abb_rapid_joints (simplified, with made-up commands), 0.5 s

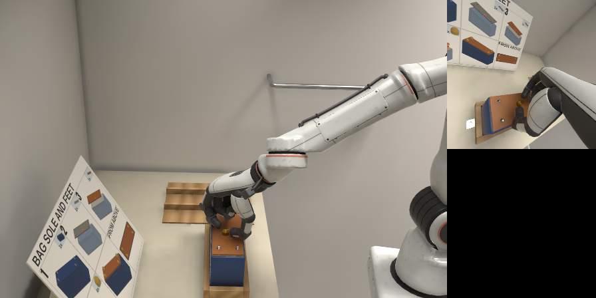R joints -13 -4 127 -56 42 65, 557 37 123, 1 0 -100, 86 -50 1, 14, tips 25 42 155, 25 92 156, 9 62 105, -14 57 94, -30 56 84. Torso joints 435. Base. Camera 431 1058 862, 12 -89 -45, -99 -16 4
MoveAbsJ [-13.1,-3.9,127.2,-55.6,42.3,64.5], v10, fine, tool0;
g_MoveTo 14.1;
Set_thumb [24.6,41.5,154.8];
Set_index [24.7,91.8,156.5];
Set_middle [9.2,61.9,105.0];
Set_ring [-14.0,56.9,93.6];
Set_little [-30.2,55.7,84.2];
Set_torso [435.2];
Set_base [0.0,0.0,0.0];

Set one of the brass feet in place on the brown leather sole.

MoveAbsJ [-13.0,-3.5,128.0,-56.6,41.0,66.6], v20, fine, tool0;
g_MoveTo 8.8;
Set_thumb [24.5,46.7,154.6];
Set_index [24.8,87.5,156.9];
Set_middle [9.2,61.9,104.7];
Set_little [-29.8,55.7,84.4];
Set_base [-0.2,0.0,0.0];
